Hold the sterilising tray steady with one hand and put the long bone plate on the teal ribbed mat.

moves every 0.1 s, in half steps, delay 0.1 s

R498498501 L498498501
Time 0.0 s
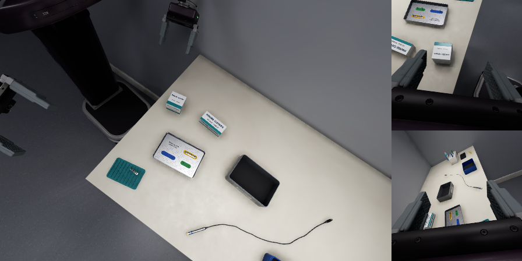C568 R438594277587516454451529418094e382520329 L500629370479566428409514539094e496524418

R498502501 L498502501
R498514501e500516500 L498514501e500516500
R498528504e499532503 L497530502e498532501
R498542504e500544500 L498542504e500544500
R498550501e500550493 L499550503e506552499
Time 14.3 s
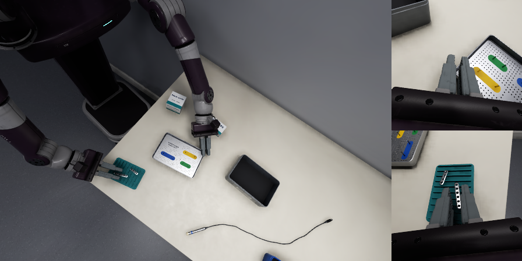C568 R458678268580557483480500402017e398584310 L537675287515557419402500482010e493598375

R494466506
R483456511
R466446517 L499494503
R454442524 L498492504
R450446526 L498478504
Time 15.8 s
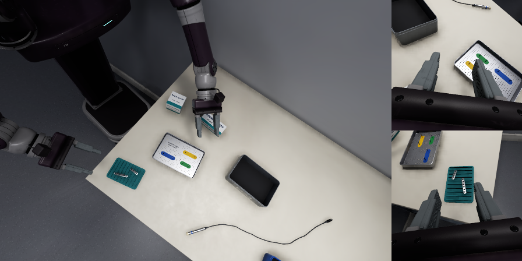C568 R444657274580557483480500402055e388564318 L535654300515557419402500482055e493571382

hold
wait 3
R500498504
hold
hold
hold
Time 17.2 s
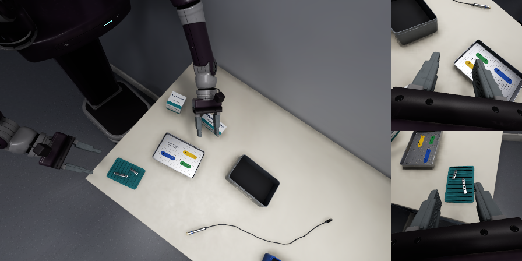C568 R444657274580557483480500402055e388564318 L535654301515557419402500482055e493571382

done
